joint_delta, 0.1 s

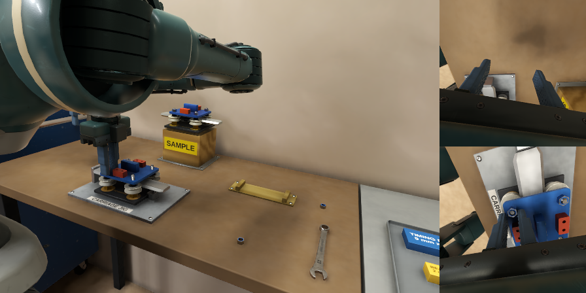R joints 83 12 -101 121 -103 83 21, 268 10 81, 0 1 -100, 100 0 0, 18. L joints 98 53 -103 120 -88 82 -39, 387 200 152, 0 0 -100, 97 -26 0, 70. Torso joints 419. Base. Camera -208 -483 365, 87 38 -32, 41 -91 6

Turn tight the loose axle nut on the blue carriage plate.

R515481503471522495488500 L506501504499507505497500 T494 B500500500
